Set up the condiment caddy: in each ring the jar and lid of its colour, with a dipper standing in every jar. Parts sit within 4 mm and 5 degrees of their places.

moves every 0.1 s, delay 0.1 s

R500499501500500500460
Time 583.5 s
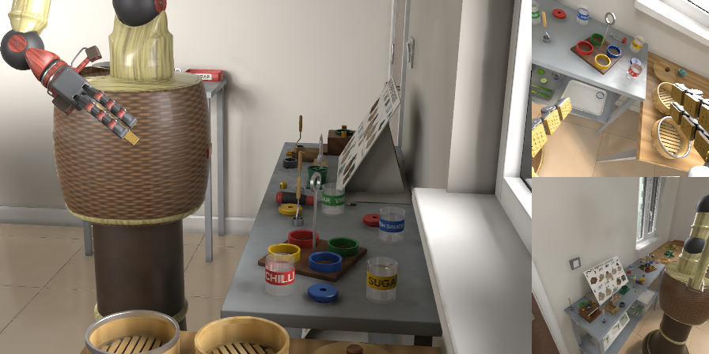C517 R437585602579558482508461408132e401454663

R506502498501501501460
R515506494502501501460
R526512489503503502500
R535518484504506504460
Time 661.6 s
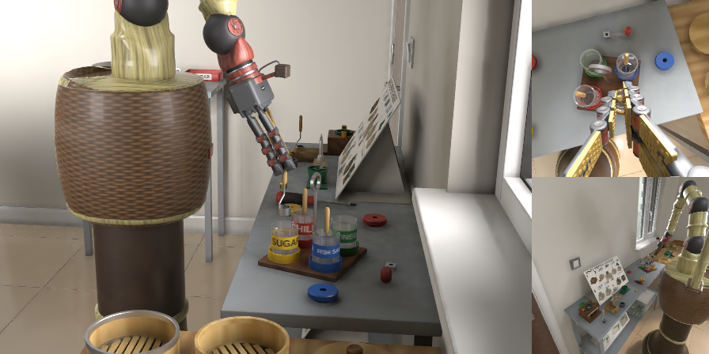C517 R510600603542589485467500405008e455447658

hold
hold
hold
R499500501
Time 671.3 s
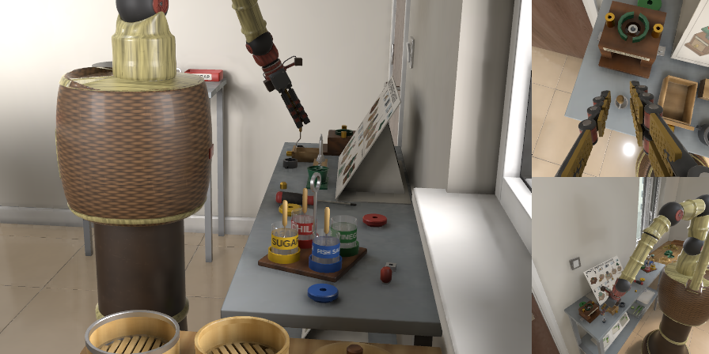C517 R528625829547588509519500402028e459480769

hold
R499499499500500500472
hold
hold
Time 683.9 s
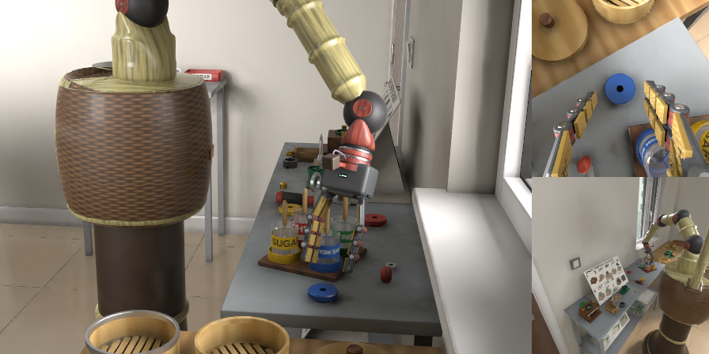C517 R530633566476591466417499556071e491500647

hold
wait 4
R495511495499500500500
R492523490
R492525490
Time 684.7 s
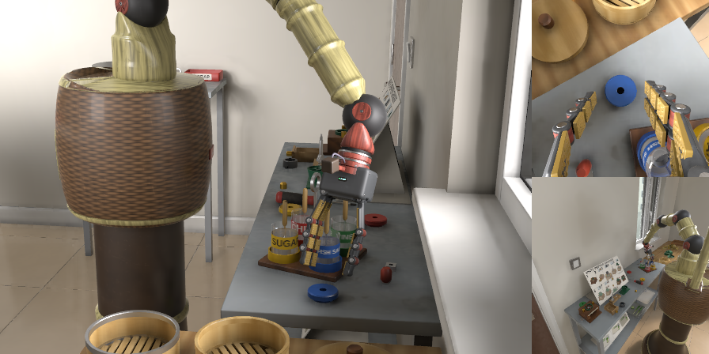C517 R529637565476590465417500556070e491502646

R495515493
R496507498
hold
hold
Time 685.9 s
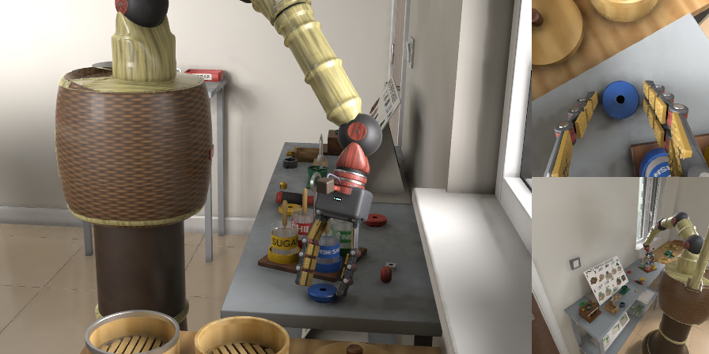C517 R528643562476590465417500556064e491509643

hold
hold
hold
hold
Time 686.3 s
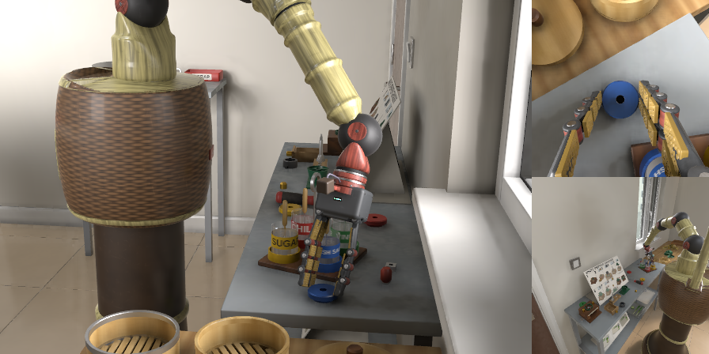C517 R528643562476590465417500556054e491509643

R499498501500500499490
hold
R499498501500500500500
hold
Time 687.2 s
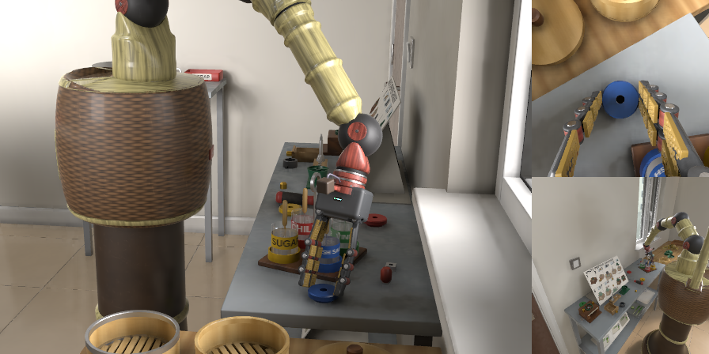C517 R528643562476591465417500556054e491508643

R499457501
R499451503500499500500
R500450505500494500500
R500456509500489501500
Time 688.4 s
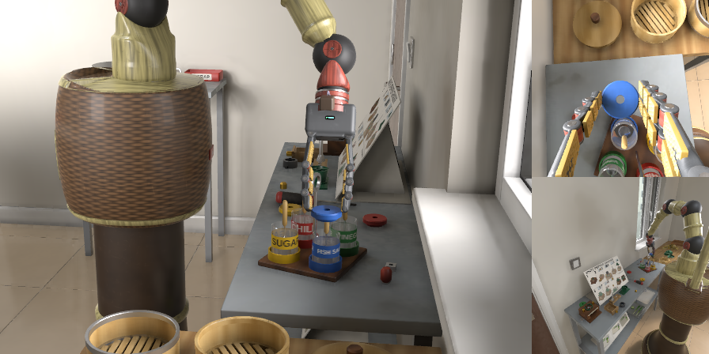C517 R529607576497590457400500509054e478470660

R501493526500482500500
R501494526500483500500
R501495525500485500500
R501498523501487500500
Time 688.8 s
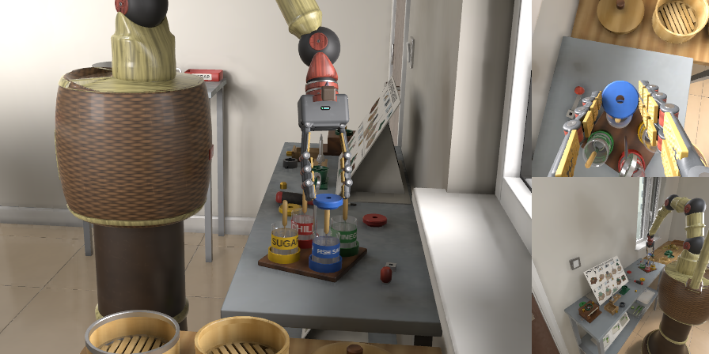C517 R530606585506590458401500486054e475465665

R500502517501492500500
R500505511500496500500
R499504506500498500500
hold
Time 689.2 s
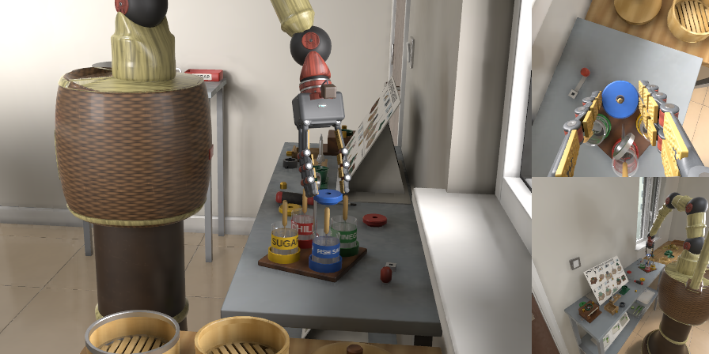C517 R531607592512591459404500473054e474463667

hold
R498499502
R498502502
R499507502
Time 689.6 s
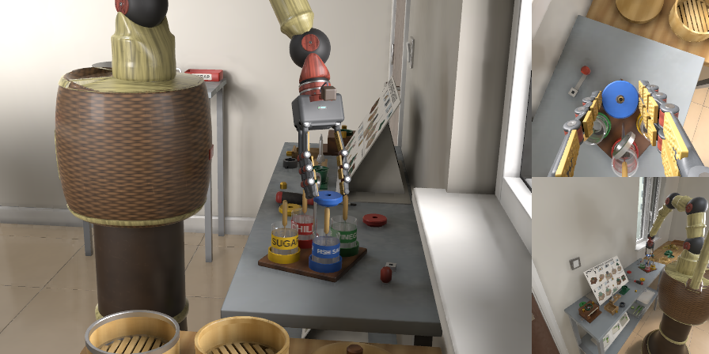C517 R531607593512591460404500472054e474463667

R499512501
R499517500
R499521500
R498522500
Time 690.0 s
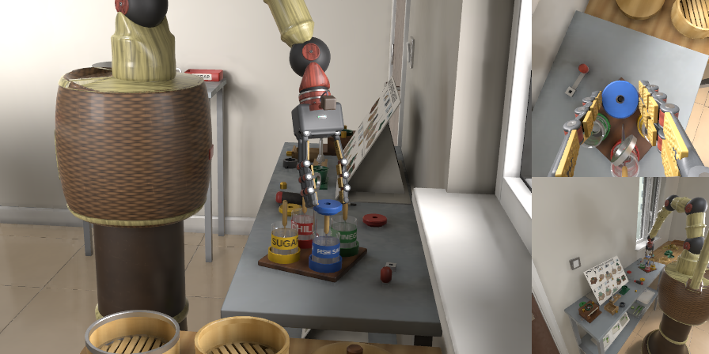C517 R531613593512591460404500472054e475468666

R498518500
R499513501
R499510502
R499507502
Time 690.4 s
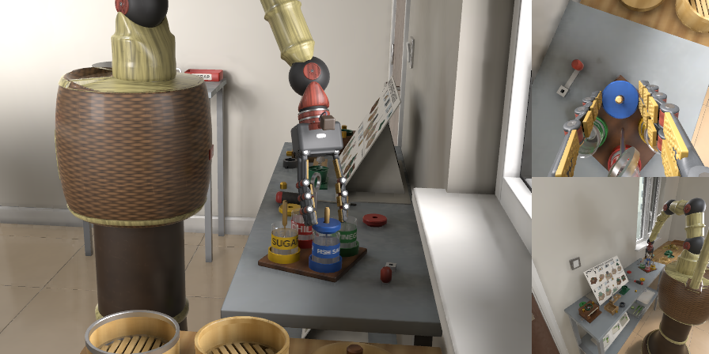C517 R531622592512591460404500472054e477476664

R499504501
hold
hold
hold
hold
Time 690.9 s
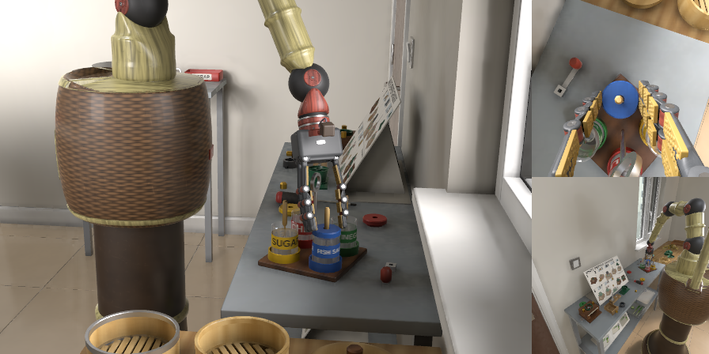C517 R530624592512591459404500472054e477477664

hold
R499499501
hold
hold
R499499501500500500514
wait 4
R499498501
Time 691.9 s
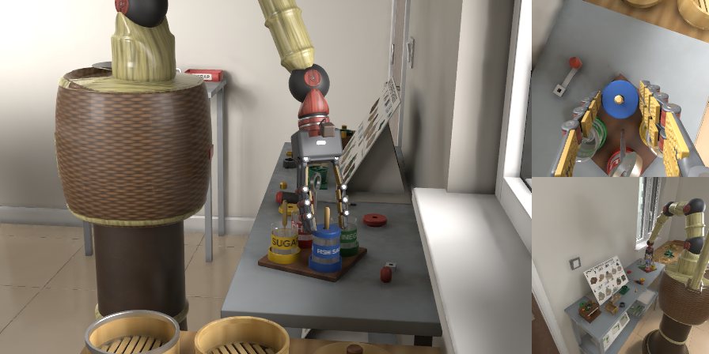C517 R530625592512591460404500472063e477477664

hold
hold
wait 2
R499486501
R499473501
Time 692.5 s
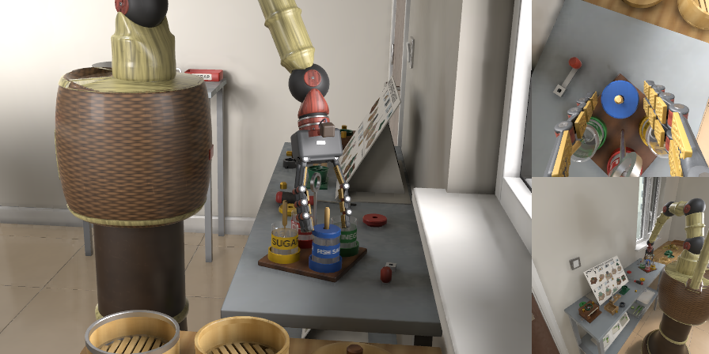C517 R530625592512591460404500472068e477477664

R499457501
R498450502e491467508
R499444501
R500446503
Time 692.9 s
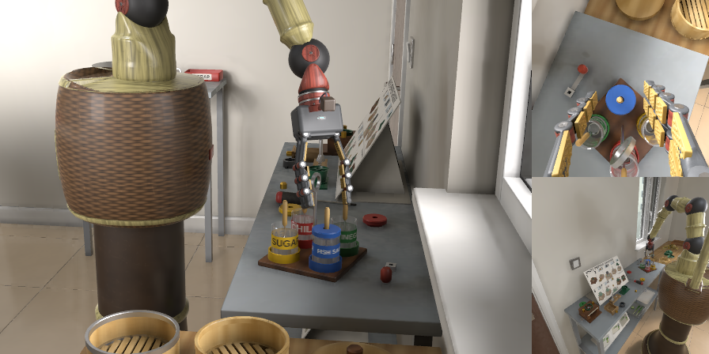C517 R530609592512590459404500472068e474465667

R504450511
R508458522501499501500
R513479535501498501500
R516501544501496500500
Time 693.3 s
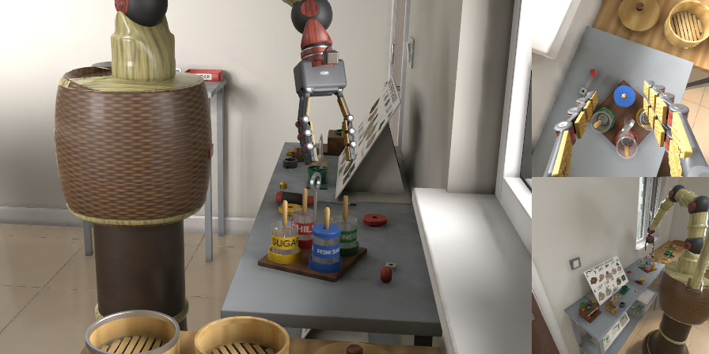C517 R532589596512591459404500472068e469451674

R516518547501496501500
R517522545501496500500
R517524545502496500500
R516523545502496500500
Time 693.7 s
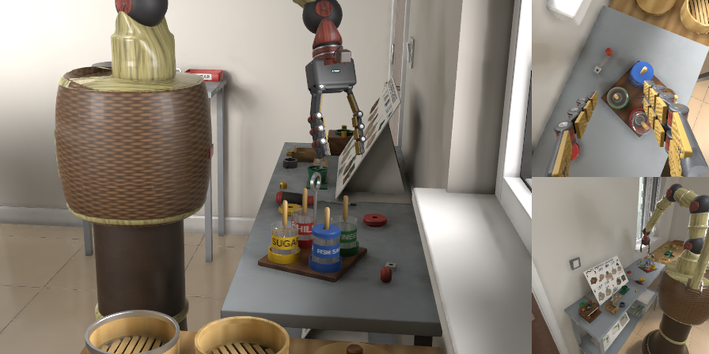C517 R540594615514591461406500467068e473452682

R516523545501495500500
R516523546501495500500
R516523546502495500500
R516524545502495500500
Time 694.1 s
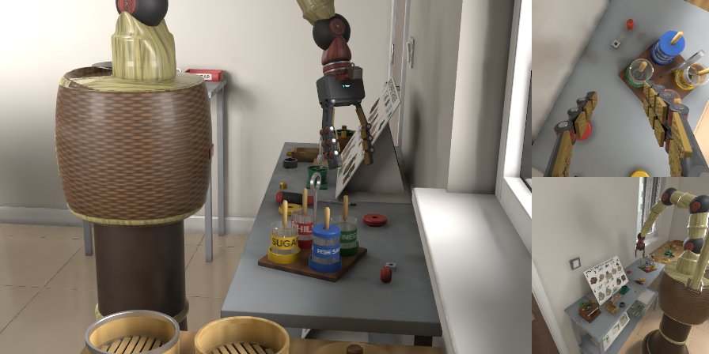C517 R548606636515592463408499460068e480460690

R516524544501495500500
R516524544501495499500
R517525543501494499500
R516528539501494500500
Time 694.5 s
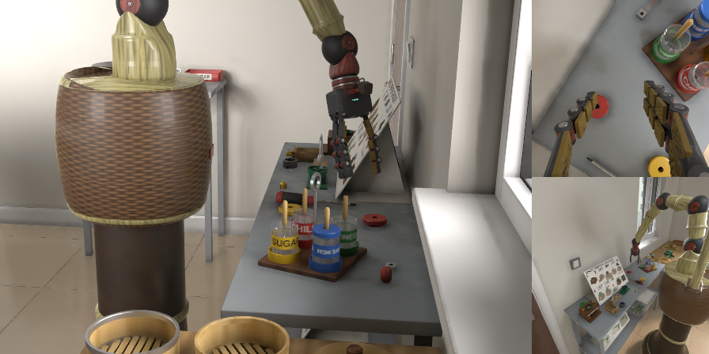C517 R556617654518592466411500454068e487468697

R514531528501496500500
R512530516501497499500
R507524505
R503515498501500499500
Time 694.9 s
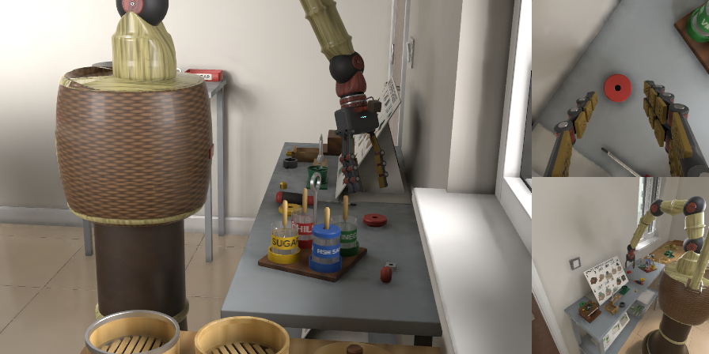C517 R562630665519593467414499449068e494478700

R500506496
hold
hold
hold
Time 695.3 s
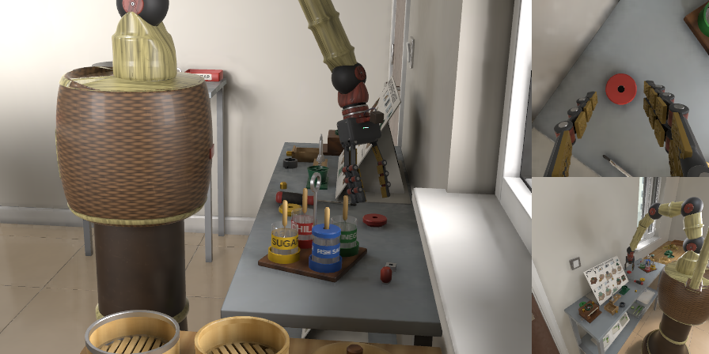C517 R563633664519593468414500449068e495480699

hold
R499499500
R499499499
hold
hold
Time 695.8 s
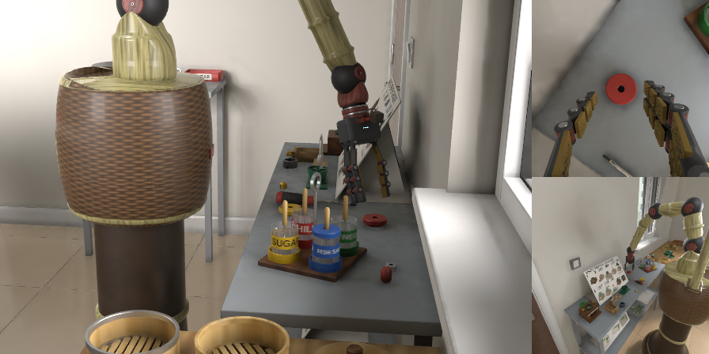C517 R563633664519593468414500449068e495480699

hold
R502512495
R504525490
R504527490
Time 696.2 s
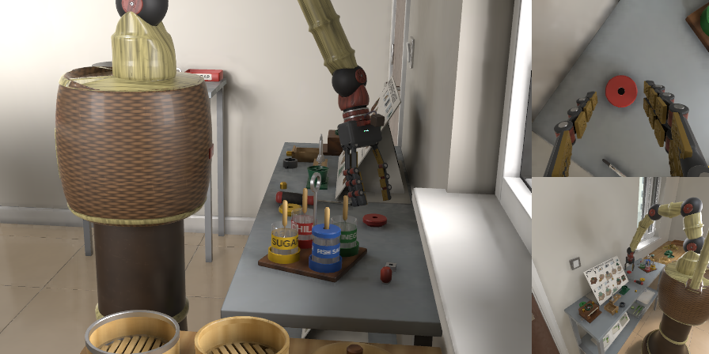C517 R564637663519593468414500449068e495482699

R503517493
R500507497
Re501507500
hold
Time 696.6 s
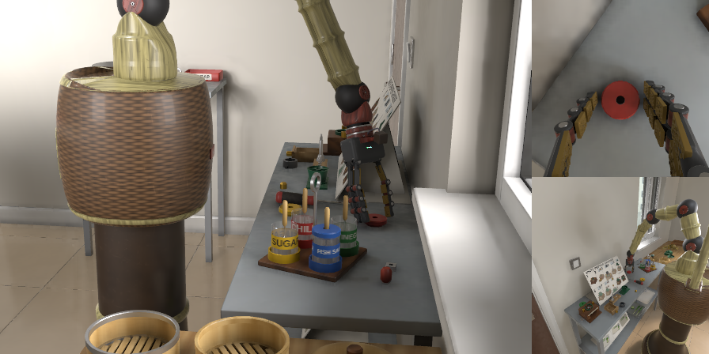C517 R565644660519593468414500449068e499489696

R499498501
R500498500500500500480
hold
R499499500
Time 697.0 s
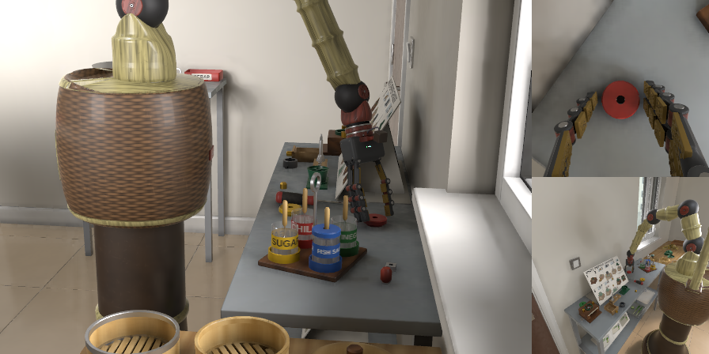C517 R565644660519593468414500449068e498490696

hold
hold
hold
hold
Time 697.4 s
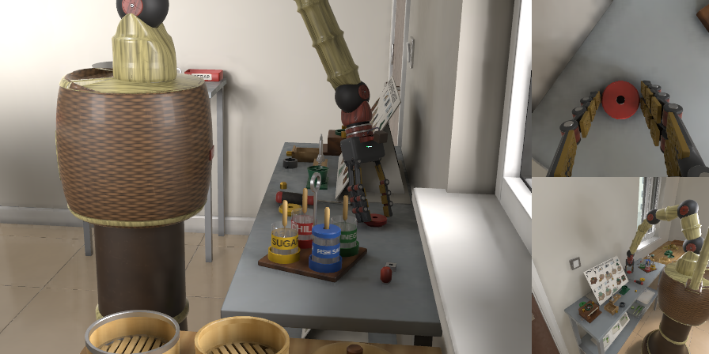C517 R565644660519593468414500449055e498490696

hold
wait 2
R499499500500500500490
hold
hold
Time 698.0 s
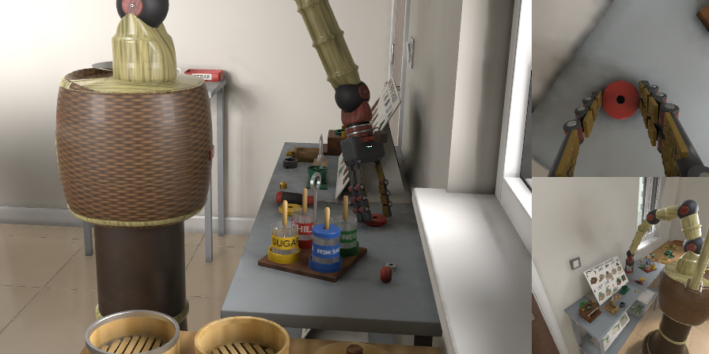C517 R565644660519593468414500449054e498490696

hold
hold
hold
R496487498
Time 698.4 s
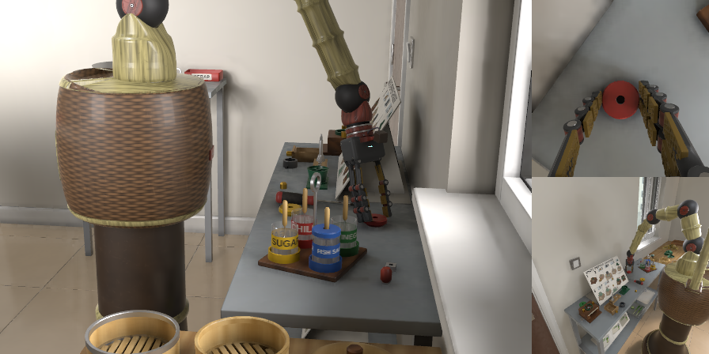C517 R565644660519593468414500449054e498490696

R492475494500501500500
R483465486500504500500
R472463478500506500500
R467464472500507500500
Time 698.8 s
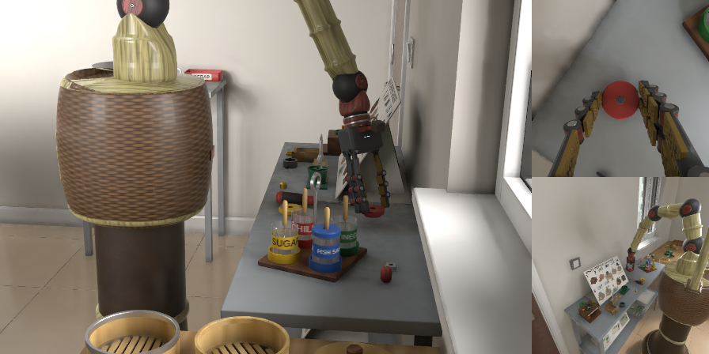C517 R562635657519593467413500451054e494482696

R465467470500507501500
R465469469500508501500
R465469469499508501500
R464469469499509501500
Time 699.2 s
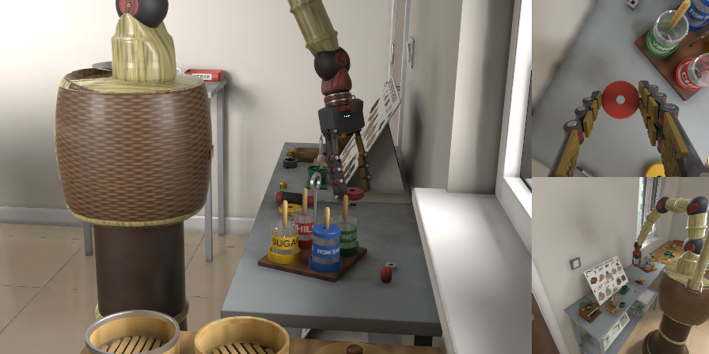C517 R546620644516593466408501461054e481466690

R464469470500509501500
R464470470500509501500
R464472469499509501500e479483492
R467482472499509501500e484490492
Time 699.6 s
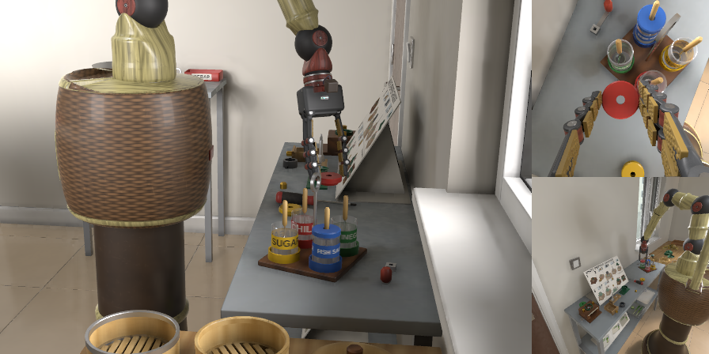C517 R533609632511593465404501471054e473458687

R472493477500508501500e491497491
R483505486
R493510495
R498507500
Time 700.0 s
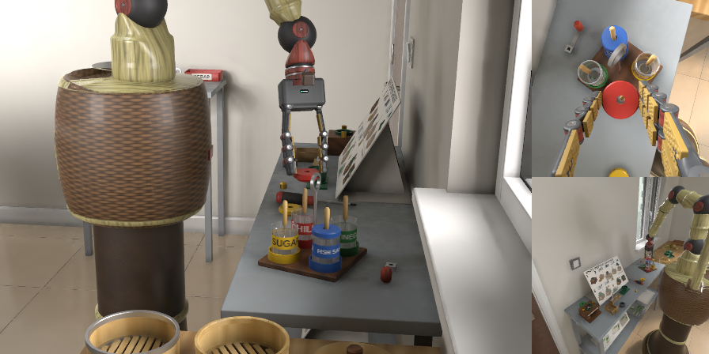C517 R522607622507593464402500481054e468457683

hold
hold
R498498502
hold
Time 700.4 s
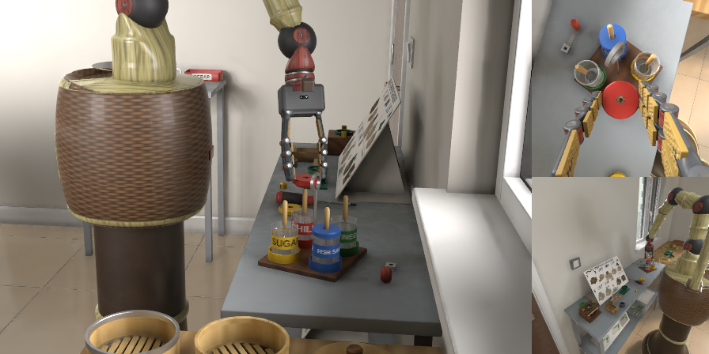C517 R522608622507593463402500481054e468457683

R499500501
R499502501
R499507501
R499512502
